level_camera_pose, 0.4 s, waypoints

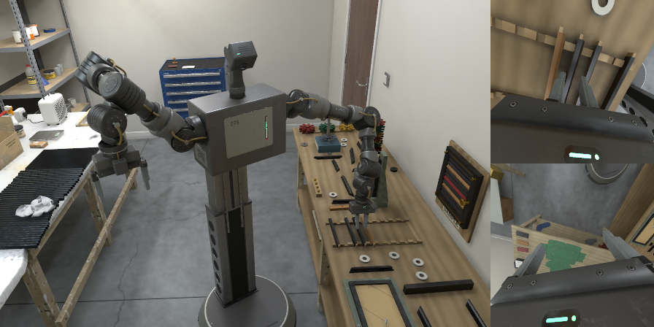R -354 551 842, 0 100 0, 86 0 50, 110. L 490 1151 1382, 0 98 -20, -100 -1 -7, 26. Base. Camera 2001, -2 49 87, 100 5 0
R412638460500600500586500550110 L623788596500598480400499493026 B500500500

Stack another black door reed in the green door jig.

R411638461 L622799596500598479400500499026
